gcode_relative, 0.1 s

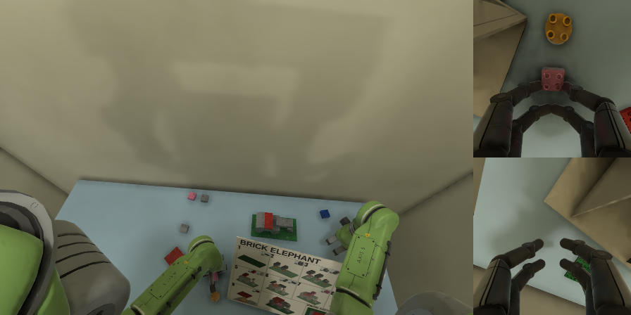R 356 -313 130, 0 0 -100, -56 83 0, 24, tips 18 -20 146, 18 20 146, -18 20 146, -18 -19 146. L 218 128 19, 0 0 -100, -39 92 0, 25, tips 18 20 145, 18 -21 145, -18 -6 140, -18 5 139. Base. Camera 102 12 931, 57 10 -81, 17 -99 0

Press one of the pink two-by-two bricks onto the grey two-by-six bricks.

T1 G91 G1 X0.0 Y0.0 Z0.0 A0.0 B0.0 C0.0 S24.0
T2 G91 G1 X2.6 Y0.0 Z1.8 A0.0 B0.0 C-0.3 S9.9
T2 M100 (thumb) 0.4 -1.1 -0.1
T2 M100 (index) 0.0 1.6 -0.4
T2 M100 (middle) 0.0 1.0 0.2
